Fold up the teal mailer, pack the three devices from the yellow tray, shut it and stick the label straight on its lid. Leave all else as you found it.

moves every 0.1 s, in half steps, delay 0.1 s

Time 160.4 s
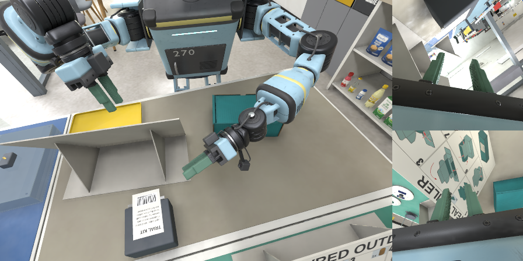C552 R442584331527594481513516598026e377573383 L481616298417523450516423438046e578589379

L453566492
L471538496
L491512500
hold
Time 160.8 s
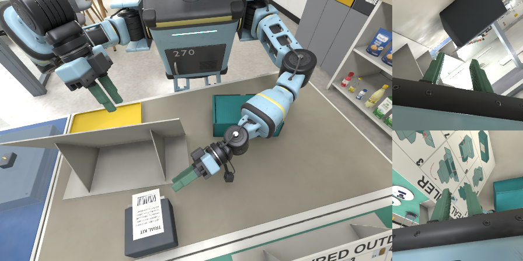C552 R442584331527594481513516598026e377573383 L473627296417523450516423438046e571597378

hold
hold
hold
L468500488500502500500
L438500476500504500500
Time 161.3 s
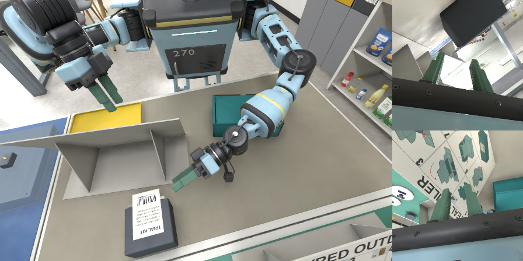C552 R442584331527594481513516598026e377573383 L473627296417523450516423438046e571597378

L429500478
L439502483500500500480
L456502491
L474500495
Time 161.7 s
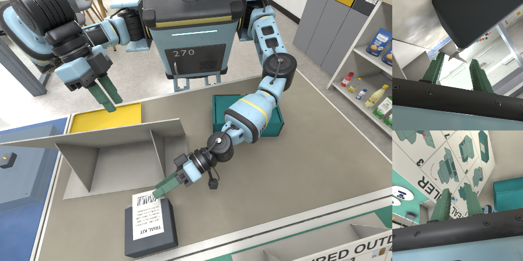C552 R442584331527594481514516598026e377573383 L458627292416523452515423437039e553598376

L488498497
hold
hold
L500500500500500500474
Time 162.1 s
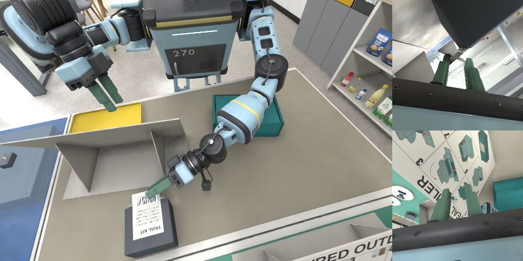C552 R442584331527594481513516598026e377573383 L456627291416523451515423438026e551598376

hold
hold
hold
hold
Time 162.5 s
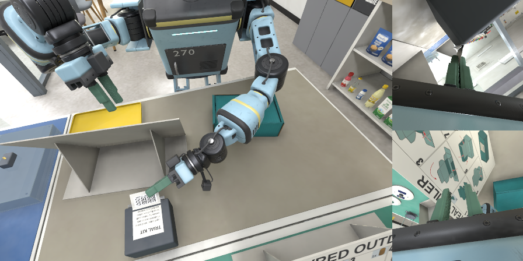C552 R442584331527594481513516598026e377573383 L456625290416522451516422439000e551597375

hold
L499516506
L499508502
L502500496
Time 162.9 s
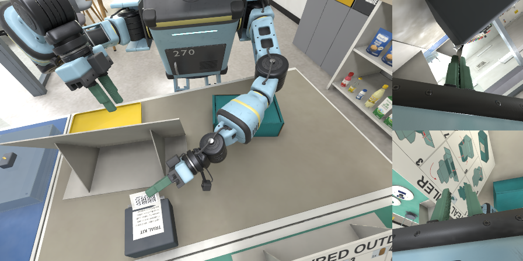C552 R442584331527594481513516598026e377573383 L456625290416522450516422439000e551598376

L504482486
L505462474
L509444462
L509436462
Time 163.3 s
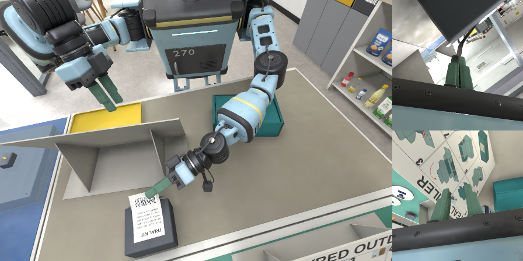C552 R442584331527594481513516598026e377573383 L457621287416523451515423438000e549594375

L521426464
L534426469
L556436488e545452494
L574450507e593448499
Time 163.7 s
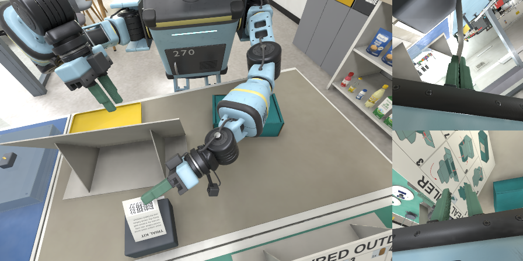C552 R442584331527594481513516598026e377573383 L462606280416523452515423438000e544586375

L560470512e580464504
L525488507e530486501
hold
hold
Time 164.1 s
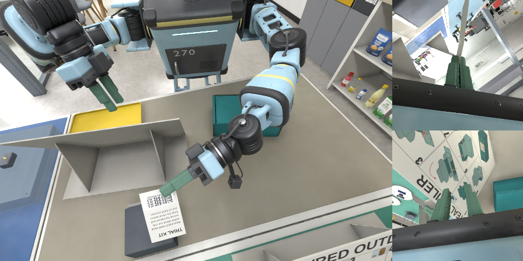C552 R442584331527594481513516598026e377573383 L473598282416523451515423438000e558578375

L543496517497504501500
L590492535496506500500
L611488542496506500500
R508502506500498500474 L602490547496508500500
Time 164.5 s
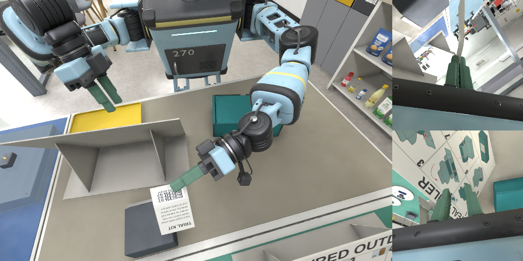C552 R442584331527594481514516598026e377573383 L482598285415522453514422439000e569577376

R532512530500486504500 L593492556496508500500e606492542
R564520558500472509500e515486491 L588494567496508500500e603490550
R582522571502466510500e524480487 L580496579496510500500e596490555
R584524572502466510500 L572500588496510498500e591494561
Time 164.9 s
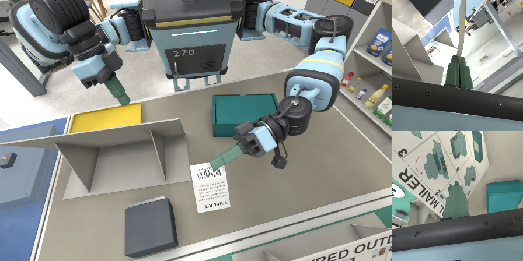C552 R449586337526595484502516599000e379572382 L502596297413521456511420441000e593575385

R583528569502464510500 L563502593496508498500
R583532563502466510500 L560500594496508500500
R588540552502472510500 L557502597496508500500
R592546540503478508500 L553502599496508500500
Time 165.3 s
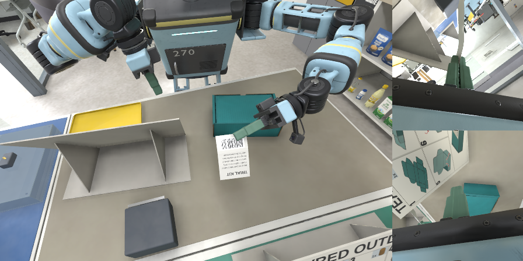C552 R470593354521597492473514595000e393572374 L518596319410520461506418443000e615576404

R592552529506480507500 L548504601496508500500e561502583
R592558520506482507500 L538506603496510500500
R592560516504484506500 L528510607496510500500
R584554514502486505500 L522514609496508498500
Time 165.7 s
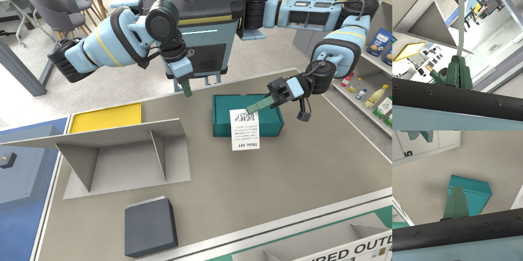C552 R488603359516599497460509591000e406574369 L527597339408519465504416446000e625576418

R553534509501492503500 L517512611496508498500
L514512612496508500500
R498500499501500498500 L511514611496508500500
L510514603496508500500
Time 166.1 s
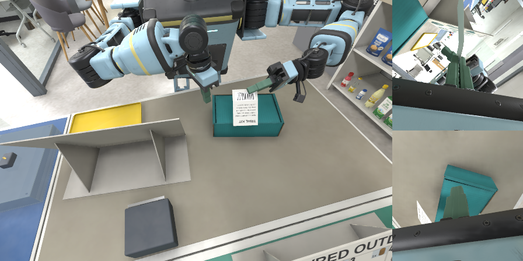C552 R499611361513599499454507588000e418577367 L531601365406518469500414449000e634582443

L507510565498506499500
hold
L499500502
hold
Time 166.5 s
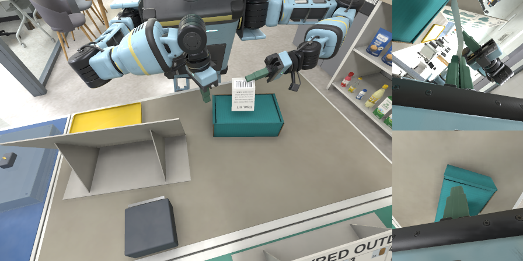C552 R499611361514599499454507588000e418577367 L532602377406518472499413450000e635583450

hold
hold
R501500503 L502500501
R500498504
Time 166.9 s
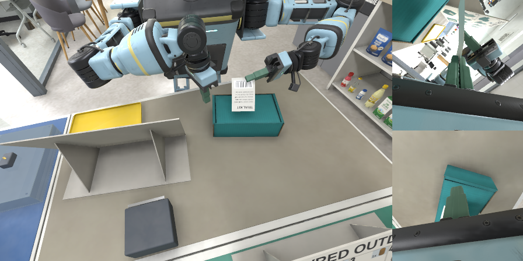C552 R499611361514599499454507588000e418577367 L532602377406518472498413450000e635583450

hold
hold
hold
L505524498497500501500
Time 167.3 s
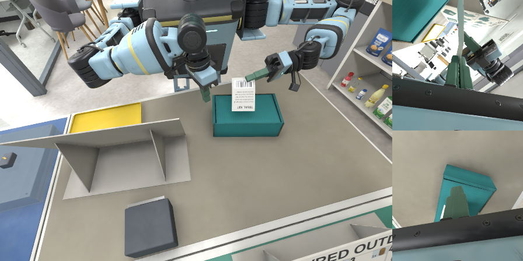C552 R499611362514599499454507588000e418577367 L533602377406518472498414450000e635583450

R507504499 L508546497
R544514500 L505550498504500500500
R585526502 L500542500516500499500
R604532504 L501538507532500497500
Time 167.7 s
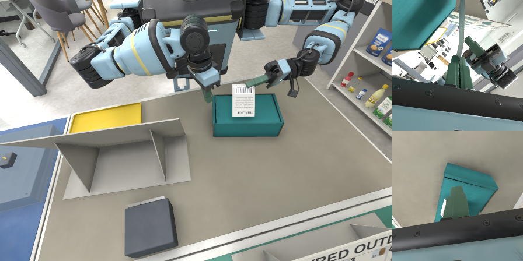C552 R505613362514599500454507588000e426578366 L533611376406518473499415448000e635585449

R602536503 L502534514543500498500
R589552503 L500530513545498499500e501492489
R571566504 L499526511540500499500e499490484
R541558501 L500516504525500498500
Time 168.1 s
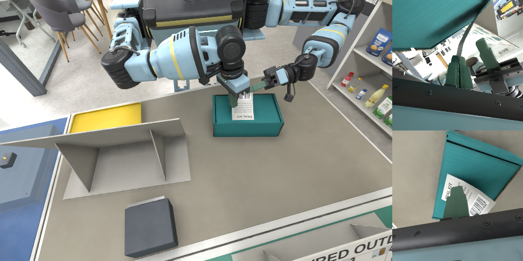C552 R524621363513599500454506588000e441580368 L534617379406526478498431427000e635584447

R513540500
R500526500 L499500502
R498520499 L499500502500500500514
R500514500
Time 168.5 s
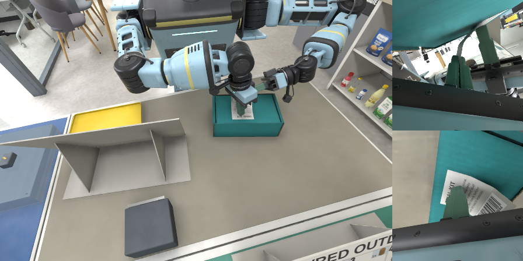C552 R530630363514599499454507588000e446585369 L534619379406529481498440420000e634583446

hold
hold
L500498500
L505488504
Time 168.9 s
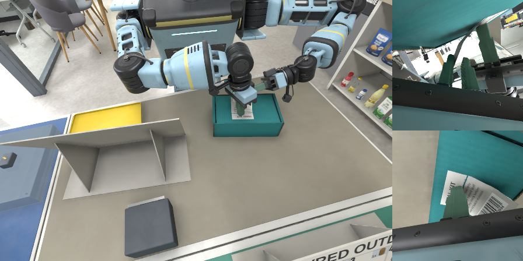C552 R530631363514599499454508588000e446585369 L534619379406529481498440420014e634583446

L510478511
L518472517
R500510500 L529466518
R500496500 L560462512
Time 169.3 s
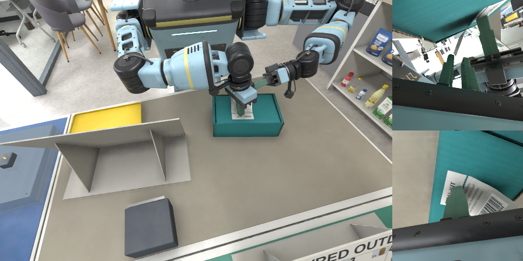C552 R530631363514599499454508588000e446585369 L536614383406529481498440420014e635584454

R500480504 L590462506501500498540
R500476533 L605466498502496486540
R501484560 L605472487506490472540
R500502548 L604478475509484462540e497502516
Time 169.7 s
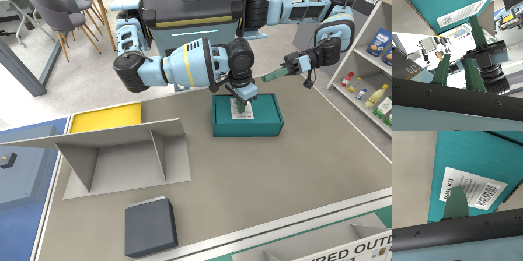C552 R530628366514599499454507588000e446584369 L553607384408533480496440420034e635587466

R501518522 L605482467512480455540e500498496
R500526504 L608484462514480451540e503490479
R500524500 L600484465510482454533
R500514500 L561490477507488470500
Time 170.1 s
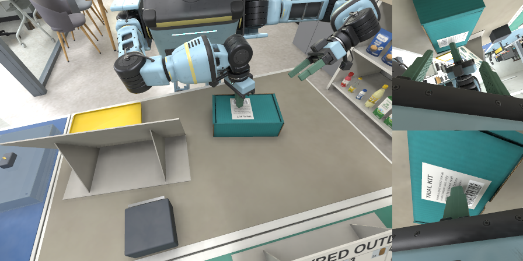C552 R530630373514599499454507588000e446585369 L576603378426561472490449414092e635586466

R500506500 L521498492
R500494500
R499478506
R501474536
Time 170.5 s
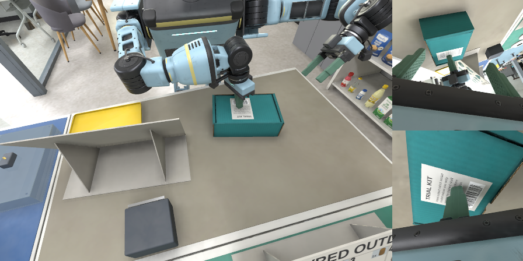C552 R530631373514599499454507588000e446585369 L584602375436571471489454412110e635585464

R503484561 L498498499
R503504550
R501518522
R499526506
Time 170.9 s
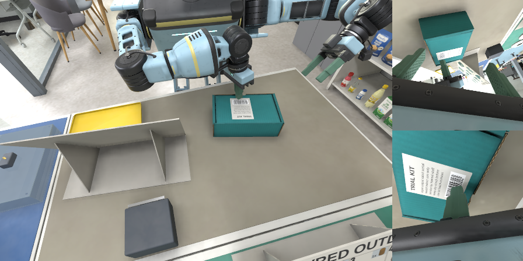C552 R530627382514599499454507588000e448584369 L584601375436571471489454412110e635584464

R500524500
R500514500
hold
hold
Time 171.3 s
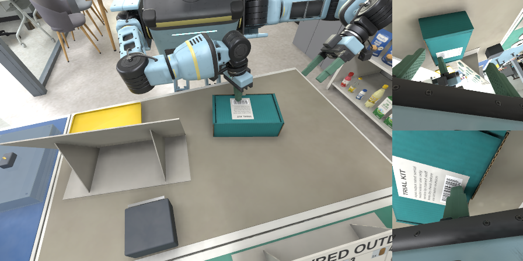C552 R530631383514599499454507588000e447586369 L584601375436571471489454412110e635584464

hold
hold
hold
L498502499
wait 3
R491464500500500496500
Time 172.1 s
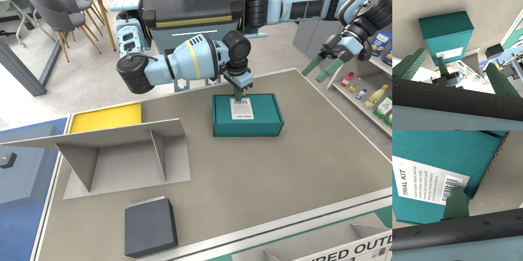C552 R530631383514599499454507588000e447586369 L583602375436571471489454412110e635584464

R476424500499500493540
R446418502500498491540 L500498500
R421436503500498491540
R411446503500500491540e405480491
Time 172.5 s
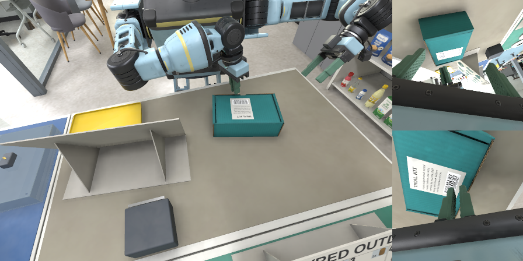C552 R524619383519598499454510588016e440581367 L584602375436571471489454412110e635584464

R408446504502500492540
R407446506502500492540
R414452505502500492540
R446472504500500496536
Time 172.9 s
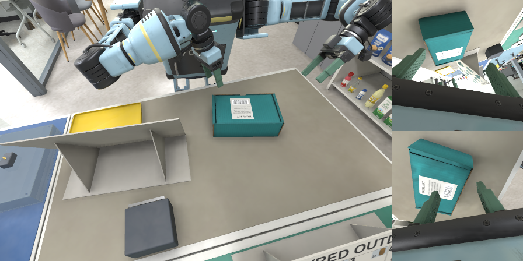C552 R504607384526597499455513588074e419577367 L584602375436571471489454412110e635585464

hold
R500500500
R503500499
hold
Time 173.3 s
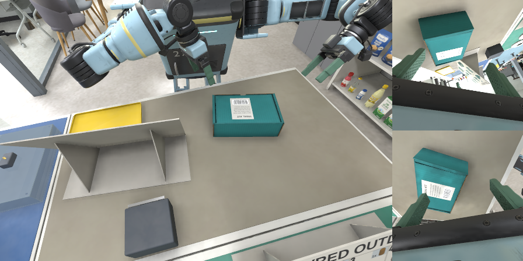C552 R498603384528596499455514588110e412577368 L584602375436571471489454412110e635585464

hold
hold
L500500500
hold
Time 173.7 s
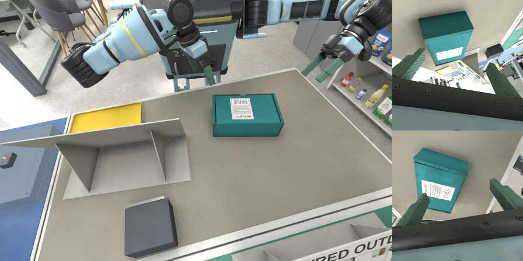C552 R498603384528596499455514588110e412577368 L584602375436571471489454412110e635585463

hold
hold
hold
hold
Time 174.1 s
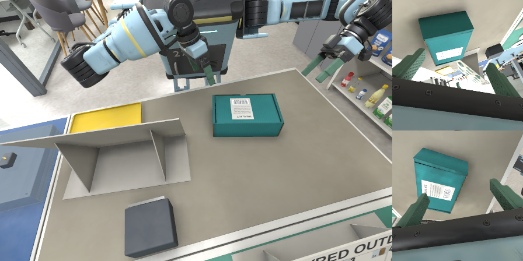C552 R498603384528596499455514588110e412577367 L584602375436571471489454412110e635585463

hold
hold
hold
hold
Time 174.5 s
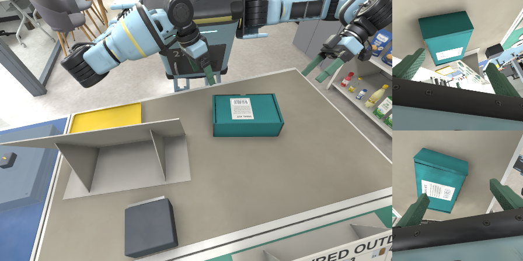C552 R498603384528596499455514588110e412577367 L584602375436571471489454412110e635585463

done
